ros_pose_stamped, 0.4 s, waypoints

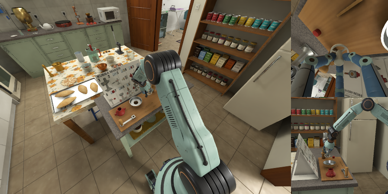R 600 -150 95, 20 -44 -87, 78 62 -13, 16, tips 0 -17 146, 14 8 146, -13 8 146. Base. Camera 42 173 731, 59 -31 -75, -47 -88 0
pose: {position: {x: 0.5999, y: -0.1499, z: 0.0953}, orientation: {x: 0.407, y: 0.878, z: -0.163, w: 0.191}}
gripper: {position: 0.0162}
thumb: {thumb_x: 0.0000, thumb_y: -0.0173, thumb_z: 0.1462}
index: {index_x: 0.0135, index_y: 0.0083, index_z: 0.1460}
middle: {middle_x: -0.0128, middle_y: 0.0080, middle_z: 0.1458}
base: {forward: 0.0000, left: 0.0000, turn_left: 0.000}

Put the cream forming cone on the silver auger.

pose: {position: {x: 0.5841, y: -0.1859, z: 0.1481}, orientation: {x: 0.293, y: 0.859, z: -0.354, w: 0.227}}
gripper: {position: 0.0012}
thumb: {thumb_x: 0.0000, thumb_y: -0.0008, thumb_z: 0.1379}
index: {index_x: -0.0071, index_y: -0.0042, index_z: 0.1325}
middle: {middle_x: 0.0060, middle_y: -0.0038, middle_z: 0.1333}
